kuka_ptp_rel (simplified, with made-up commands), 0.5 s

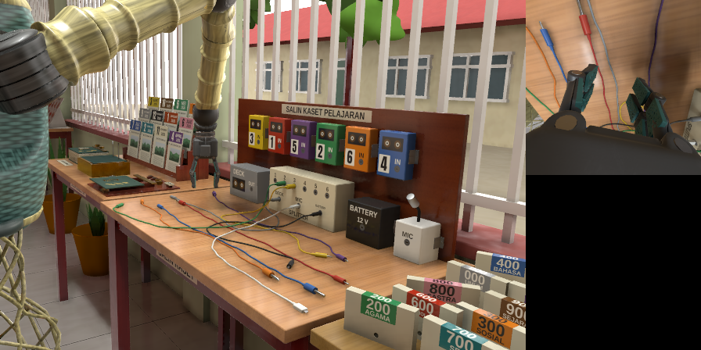R joints 118 4 35 91 -48 -44 7, 766 38 98, -1 0 -100, 74 -68 -1, 60. Torso joints 690. Base. Camera -325 -1123 425, 76 63 -18, 64 -76 3

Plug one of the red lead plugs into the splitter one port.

PTP_REL {A1 -4.39, A2 -4.43, A3 3.85, A4 -3.40, A5 -3.46, A6 -1.12, A7 -9.28}
SET_torso({t1 0.9})
